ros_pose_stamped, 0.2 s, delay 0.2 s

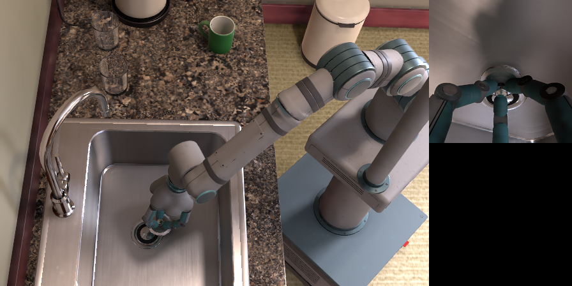R 282 652 768, 5 27 -96, -77 62 14, 16, tips 0 -16 178, 16 9 178, -16 9 178. Camera -185 1059 2274, 31 -40 -86, -70 -71 7
pose: {position: {x: 0.2819, y: 0.6521, z: 0.7682}, orientation: {x: -0.420, y: 0.897, z: 0.115, w: 0.081}}
gripper: {position: 0.0155}
thumb: {thumb_x: 0.0000, thumb_y: -0.0161, thumb_z: 0.1784}
index: {index_x: 0.0161, index_y: 0.0092, index_z: 0.1783}
middle: {middle_x: -0.0156, middle_y: 0.0091, middle_z: 0.1782}

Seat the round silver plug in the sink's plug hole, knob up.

pose: {position: {x: 0.2830, y: 0.6604, z: 0.7810}, orientation: {x: -0.419, y: 0.897, z: 0.116, w: 0.081}}
gripper: {position: 0.0011}
thumb: {thumb_x: 0.0000, thumb_y: -0.0083, thumb_z: 0.1746}
index: {index_x: 0.0063, index_y: 0.0033, index_z: 0.1724}
middle: {middle_x: -0.0060, middle_y: 0.0033, middle_z: 0.1726}
